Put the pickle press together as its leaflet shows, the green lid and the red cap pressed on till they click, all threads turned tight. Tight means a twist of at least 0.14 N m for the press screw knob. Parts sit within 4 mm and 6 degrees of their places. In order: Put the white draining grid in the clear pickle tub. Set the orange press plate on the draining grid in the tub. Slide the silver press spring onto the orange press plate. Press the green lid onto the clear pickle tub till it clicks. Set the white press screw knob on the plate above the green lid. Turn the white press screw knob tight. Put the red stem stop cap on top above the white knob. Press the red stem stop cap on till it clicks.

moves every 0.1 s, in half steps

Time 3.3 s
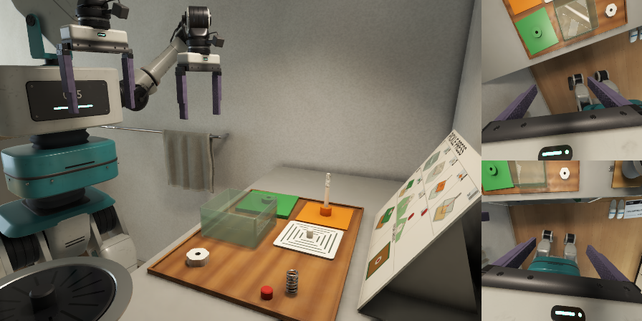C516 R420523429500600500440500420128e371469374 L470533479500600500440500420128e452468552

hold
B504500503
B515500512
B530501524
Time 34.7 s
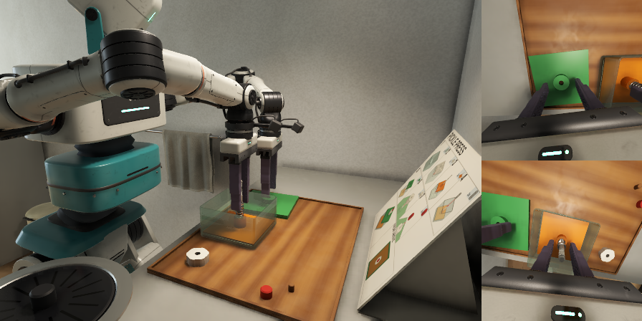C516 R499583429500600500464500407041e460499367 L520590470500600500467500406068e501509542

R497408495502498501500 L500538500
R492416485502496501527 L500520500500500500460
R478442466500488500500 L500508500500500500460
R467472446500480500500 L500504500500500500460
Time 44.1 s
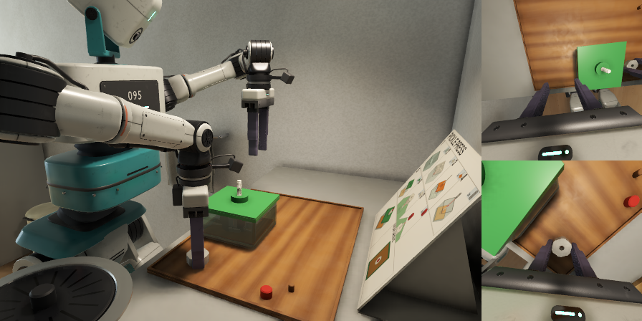C516 R476599395500600500515500401047e439511333 L512556465500600499459499409064e499495539

R500500500500500500490 L539490594
R500498500500500500490 L535496583
R500498500500500500490 L522506558
R500500500 L513510531
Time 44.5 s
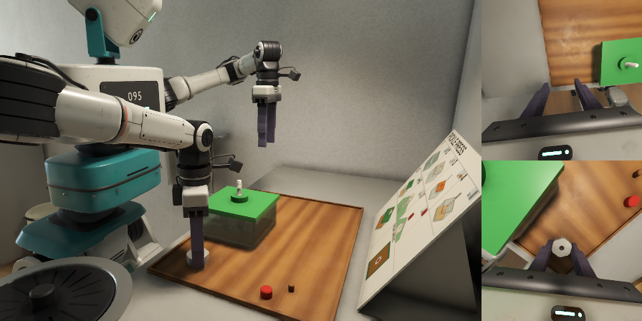C516 R476599395500600500515500401047e439511333 L519555483500600499459499409064e492500552

L505508512
hold
hold
hold
hold
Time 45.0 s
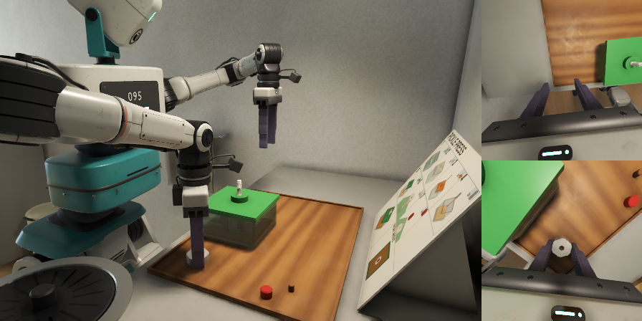C516 R476599395500600500515500401047e439511333 L520556485500600500459500409064e492501553

hold
R502486504
R505468509
R512442517
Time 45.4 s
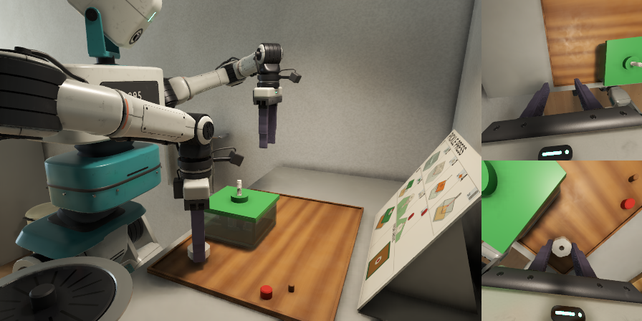C516 R477595396500600500515500401047e439509333 L520556485500600500459500409064e492501553

R518422525
R523412535e520450529
R528412544
R535418552
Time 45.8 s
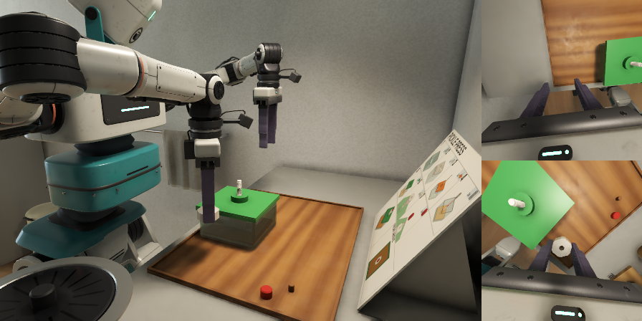C516 R483576405500600500515500401047e443500339 L520556485500600500459500409064e492501553

R540428562
R545440568
R548450574
R549468575
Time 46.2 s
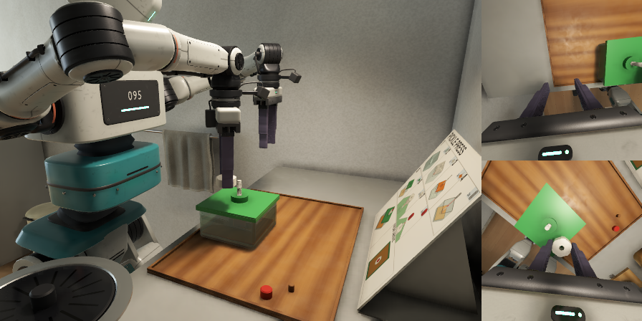C516 R491564418499600500515500401047e452494354 L520556485500600500459500409064e492501553

R546486570e535490573
R533500551
R520504529
R509504510
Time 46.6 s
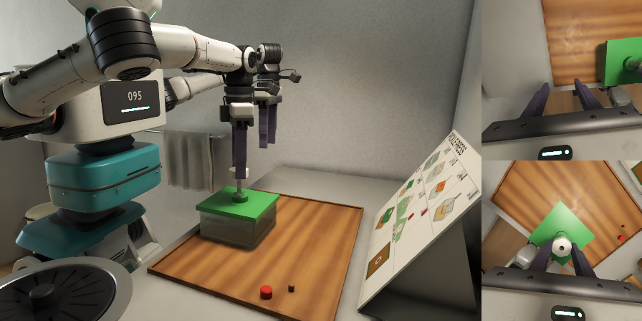C516 R498563430499600500515500401047e458493366 L520556485500600500459500409064e492501553

R503502503
hold
hold
R500504500
R500510500
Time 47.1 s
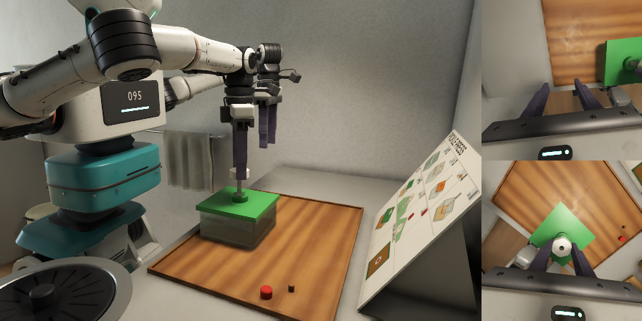C516 R499564430500600500515500401047e458494366 L520556485500600500459500409064e492501553

R500514500
R500516500
R500522500
R500526500
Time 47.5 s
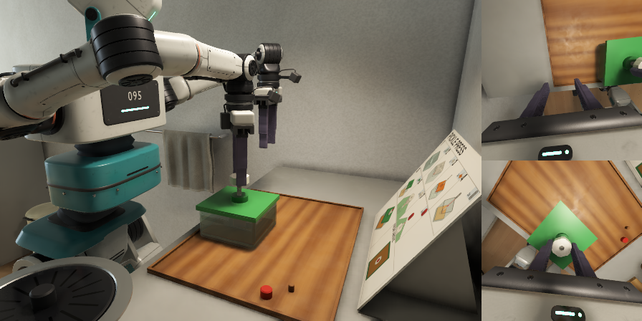C516 R498568430500600500515500401047e459495366 L520556485500600500459500409064e492501553

R500526500
R500522500
R500512500
hold
hold
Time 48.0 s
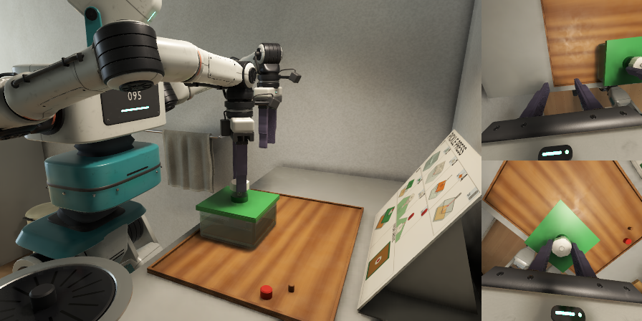C516 R498571430500600500515500401047e459497366 L520556485500600500459500409064e492501553

R500504500500546500500
R500506500500592500500
R500506500500610500500e495478506
R500506500500612500500
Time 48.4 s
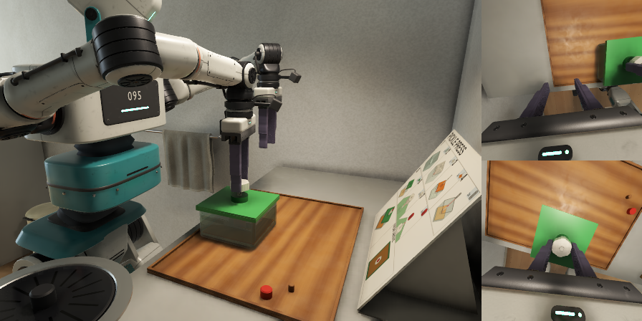C516 R499571430500600500462500408047e459495367 L520556485500600500459500409064e492501553

R500506500500612500500
R500506500502610501500
R500506500502610501500
R500506500500612500500e493474512
